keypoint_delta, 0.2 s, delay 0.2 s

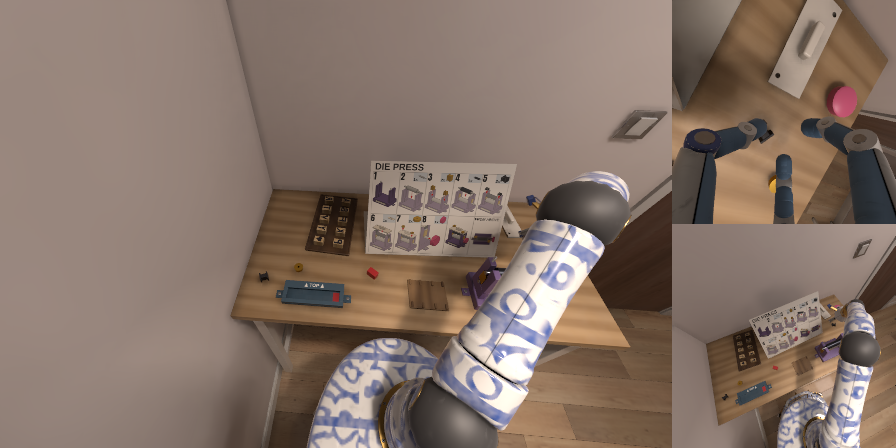R 623 660 509, 20 92 34, 98 -20 -4, 41, tips 0 -29 147, 25 14 146, -25 14 147. Base. Camera 744, 0 76 65, 100 0 0

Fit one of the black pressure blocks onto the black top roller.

R500504500498501503506499500t500500500i500500500m500500500 B500500500
